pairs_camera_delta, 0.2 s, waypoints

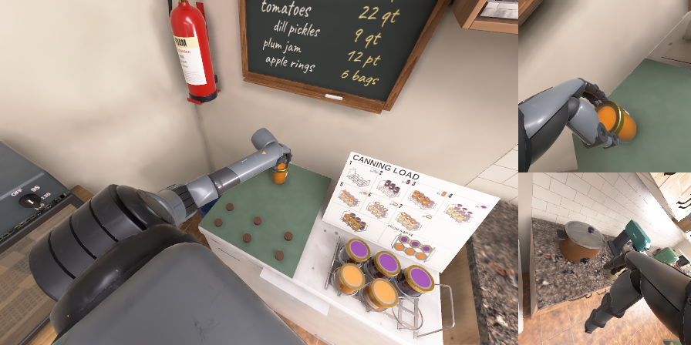R 626 281 149, 2 66 75, 97 -20 15, 96, tips 17 -13 122, 29 106 123, 6 107 125, -18 107 121. L 95 -33 873, -1 66 75, -65 57 -50, 64, tips 17 -6 123, 27 -86 124, 6 -88 124, -14 -43 56. Base. Camera 741, 0 -66 -75

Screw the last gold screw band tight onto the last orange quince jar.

R: position x=+0 y=-1 z=+1 rotation rx=-0.1 ry=+0.0 rz=+0.0 | L: position x=-6 y=+7 z=+6 rotation rx=-0.9 ry=+25.6 rz=+29.5 grip=-15 thumb thumb_x=+2 thumb_y=-35 thumb_z=-5 index index_x=-1 index_y=+17 index_z=-1 middle middle_x=+0 middle_y=+17 middle_z=-3 ring ring_x=+0 ring_y=+0 ring_z=+0 | base forward=+0 left=+0 turn_left=+0.0
